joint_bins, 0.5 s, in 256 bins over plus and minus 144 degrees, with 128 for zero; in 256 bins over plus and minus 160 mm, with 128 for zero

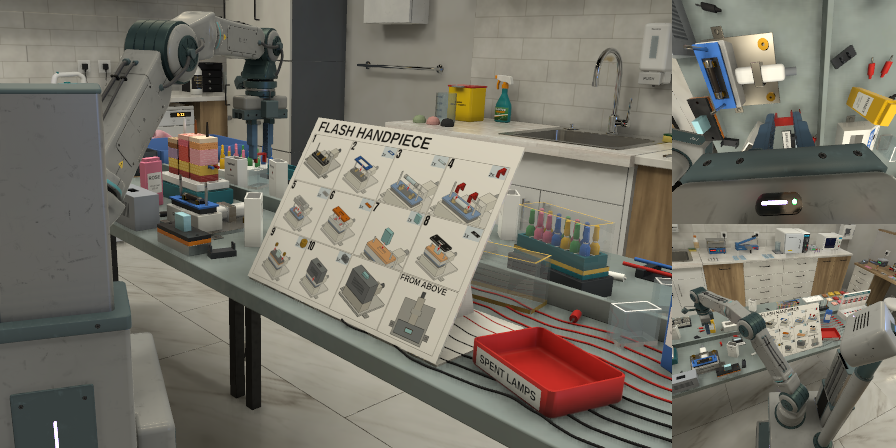R joints 42 37 2 56 -1 87 -61, 522 -398 161, -1 1 -100, 35 -94 -1, 25. Torso joints 401. Base. Camera -893 -51 384, 91 -34 -25, -34 -94 2

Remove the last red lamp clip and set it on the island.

129 131 128 137 128 116 127 30 128 128 128 128
